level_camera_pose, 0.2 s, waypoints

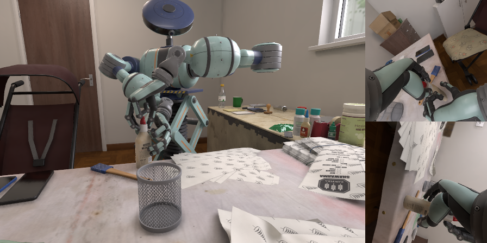R -115 200 599, -63 42 -66, 72 0 -69, 56, tips 15 11 124, 24 82 125, 6 82 125, -10 40 66. L -119 131 601, 1 100 -1, 90 -1 44, 16, tips 16 -32 124, 24 -61 125, 6 -65 126, -10 -43 56. Camera 260, 0 20 98, 100 1 0
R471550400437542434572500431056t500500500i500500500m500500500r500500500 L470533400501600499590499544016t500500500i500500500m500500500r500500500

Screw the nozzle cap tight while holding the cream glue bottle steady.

R471550399437542434572500431055i500501500r500501500 L470533400501600499590499544002t502471488i498513495m500518492
